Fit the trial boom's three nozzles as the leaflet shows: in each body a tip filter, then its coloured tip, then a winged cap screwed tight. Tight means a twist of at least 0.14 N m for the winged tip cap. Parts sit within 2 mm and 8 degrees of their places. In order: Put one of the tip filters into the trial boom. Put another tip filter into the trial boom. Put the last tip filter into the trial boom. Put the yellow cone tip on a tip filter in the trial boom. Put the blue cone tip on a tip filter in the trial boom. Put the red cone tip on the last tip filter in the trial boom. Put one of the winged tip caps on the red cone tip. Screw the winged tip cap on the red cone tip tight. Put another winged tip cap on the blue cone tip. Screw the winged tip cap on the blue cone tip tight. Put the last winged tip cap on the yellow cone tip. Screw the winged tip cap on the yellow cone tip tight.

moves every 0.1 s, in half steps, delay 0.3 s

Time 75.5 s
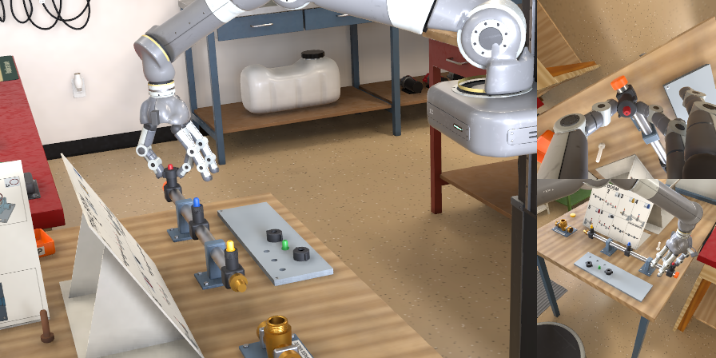C518 R434655741500600500591500459027t500474676i530595676m500525677r470598676e510548692

R502498500500500500500
hold
Rt500510497m500486496r500499500
R502500500500496500500t500504499m500494499
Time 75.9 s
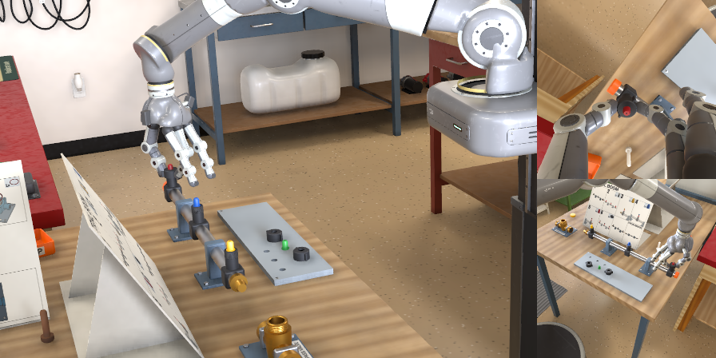C518 R434655741500600500580500440027t500474676i530595676m500524677r470598676e510548690

R502500502500492500500t500499500m500501500r500501500
R502500502500482500500t500498500m500502500r500501500
R500500500500470500500t500497500m500503500
R500500498500452500500t500496500m500504500
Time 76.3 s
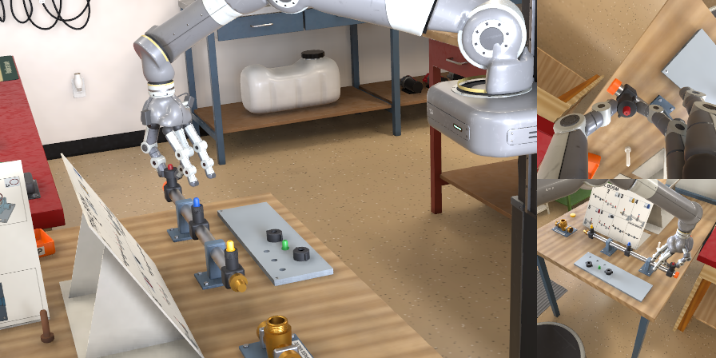C518 R434655741500600500581500441028t500474676i530595676m500525678r470596676e510548691

R500500498500432500500t500490500i500512494m500508500r500511494
R500498500500416500500t500492500i500517491r500515491
R500500500500402500500i500517490r500515491
R500500500500396500500i500515490r500512491e513492528
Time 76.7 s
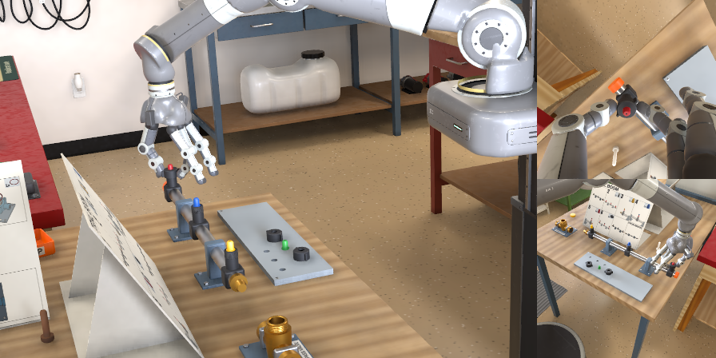C518 R434655741500600500595500468035t500470676i530595676m500529678r470598676e511547693

R500500500498394500500i500512491r500511492
R500498500498394500500i500511491r500505496
R500498500500394500500r500506495
R500500498500394500500r500505496
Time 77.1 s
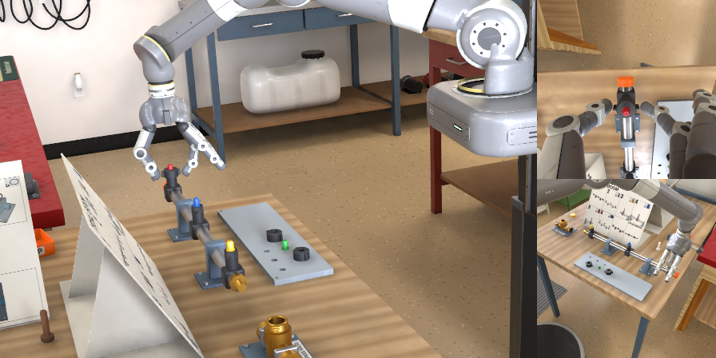C518 R434655741500600500591500542048t500463676i530616665m500535678r470615665e513546698

R502500500500396500500i500504496r500505496
R500500500498396500500r500505496
R500500500498398500500r500504496
R500500500500400500500i500504496
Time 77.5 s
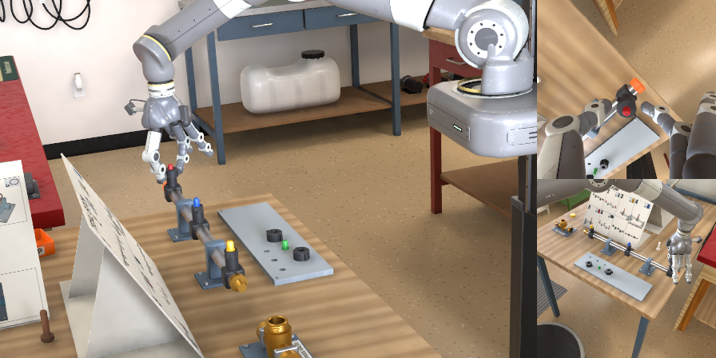C518 R434655741500600500531500595048t500463676i530622660m500535678r470619662e515545702

R500500502500400500500i500503497r500503497
R502500500500400500500r500503497
R502500500500400500500
R500498500500400500500e509506525
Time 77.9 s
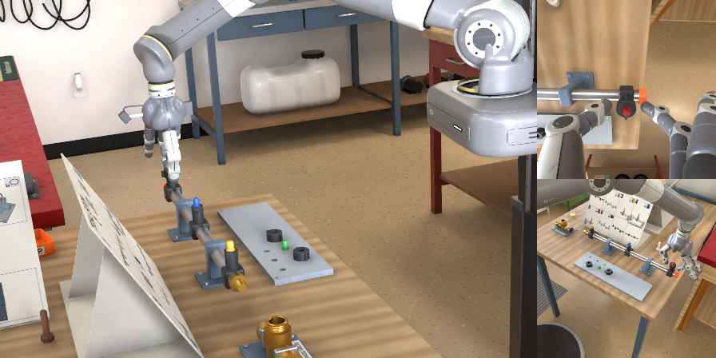C518 R434655741500600500454500589048t500463676i530622660m500535678r470621660e517545706

R500500500500400500500i500503497
R500500500500400500500r500503497
R500500500500400498500
R500500500500400498500i500503497
